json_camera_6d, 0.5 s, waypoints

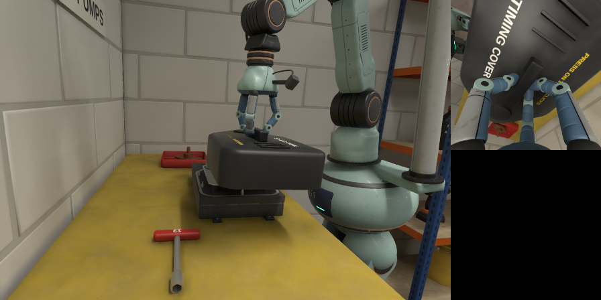R 68 -40 594, -5 98 20, -98 -1 -22, 14, tips 0 -21 146, 5 10 142, -7 10 143. Base. Camera 1161, 5 -98 -21
{"arm": {"position": [0.068, -0.040, 0.594], "rotation": [0.211, 0.204, -0.956, -0.976, -0.009, -0.217], "gripper": 0.014, "thumb": [0.000, -0.021, 0.146], "index": [0.005, 0.010, 0.142], "middle": [-0.007, 0.010, 0.143]}, "base": [0.000, 0.000, 0.000]}

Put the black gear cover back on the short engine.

{"arm": {"position": [0.022, -0.068, 0.767], "rotation": [0.194, 0.218, -0.957, -0.980, -0.005, -0.200], "gripper": 0.026, "thumb": [0.000, 0.020, 0.116], "index": [-0.008, -0.021, 0.122], "middle": [0.006, -0.020, 0.124]}, "base": [0.000, 0.000, 0.000]}
